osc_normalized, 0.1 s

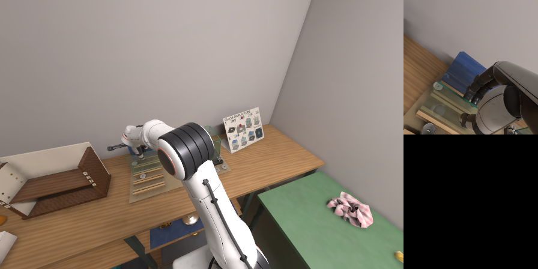R 733 263 181, 6 0 -100, 100 0 6, 24, tips 21 44 177, 34 89 178, 9 89 178, -14 57 94, -31 56 84. Base. Camera 24 127 791, 76 -28 -59, -35 -94 0

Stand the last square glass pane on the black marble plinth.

[0.000, 0.000, 0.000, 0.000, 0.000, 0.000, 0.66, 0.000, 0.015, 0.000, 0.000, -0.016, 0.000, 0.000, -0.015, 0.001, 0.000, 0.000, 0.000, 0.000, 0.000, 0.000, 0.000, 0.000, 0.000]
